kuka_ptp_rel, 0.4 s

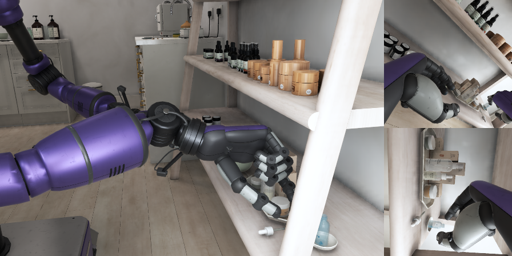R joints 19 14 -26 93 -33 -50 -4, 881 -365 98, 47 -66 -58, 85 51 12, 24, tips 26 47 218, 27 118 219, 11 76 130, -17 70 115, -37 68 104. L joints 15 32 -48 97 120 10 -6, 716 64 126, 30 -93 -22, -95 -31 3, 42, tips 27 -47 218, 41 -116 219, 11 -116 219, -17 -70 116, -37 -69 104. Torso joints 358. Camera 566 -1000 487, 16 94 -29, 98 -17 -3

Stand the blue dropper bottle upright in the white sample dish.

R: PTP_REL {A1 -6.81, A2 1.67, A3 -0.34, A4 10.51, A5 -1.20, A6 -4.21, A7 -0.89}
L: PTP_REL {A1 -0.08, A2 -0.06, A3 0.08, A4 -0.07, A5 -0.09, A6 -0.07, A7 0.02}
L: GRIP(42.3)
